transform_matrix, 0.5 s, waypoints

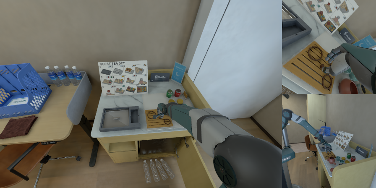R 312 544 65, 0 -2 -100, 43 90 -2, 23, tips 15 27 125, 23 66 125, 7 66 125. Base. Head 60 45. Camera -19 244 695, 35 62 -70, 87 -50 0
matrix: -0.904 0.427 0.004 0.312 0.426 0.904 -0.020 0.544 -0.012 -0.016 -1.000 0.065; gripper: 0.023; thumb: 0.015 0.027 0.125; index: 0.023 0.066 0.125; middle: 0.007 0.066 0.125
base: 0.000 0.000 0.000
head: 1.049 0.779

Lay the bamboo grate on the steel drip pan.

matrix: -0.904 0.426 0.019 0.315 0.426 0.905 -0.009 0.546 -0.021 0.000 -1.000 0.039; thumb: 0.015 0.027 0.124; middle: 0.007 0.065 0.125
head: 1.047 0.779
